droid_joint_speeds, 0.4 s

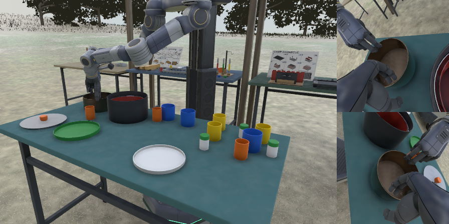R joints 75 47 -78 79 72 -85 -77, 426 -338 87, -4 -17 -99, 24 96 -17, 40, tips 15 19 124, 24 74 125, 6 74 125, -10 40 66, -22 39 60. L joints -13 63 -75 43 83 -64 -57, 473 -150 88, 4 17 -98, 24 95 18, 40, tips 15 -19 124, 23 -74 126, 6 -74 125, -10 -40 66, -21 -39 60. Torso joints 677. Base. Camera 724 1114 426, -46 -83 -32, -88 48 0

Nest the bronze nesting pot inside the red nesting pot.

[0.05, 0.00, 0.00, -0.10, 0.01, 0.00, -0.14, 0.58, 0.000, 0.000, 0.000, 0.000, 0.000, 0.000, 0.000, 0.000, 0.000, 0.000, 0.000, 0.000, 0.000, 0.000, 0.000, 0.12, -0.03, -0.07, 0.05, 0.04, 0.02, -0.06, 0.59, 0.000, 0.000, 0.000, 0.000, 0.000, 0.000, 0.000, 0.000, 0.000, 0.000, 0.000, 0.000, 0.000, 0.000, 0.000, 0.001, 0.000, 0.000, 0.000]
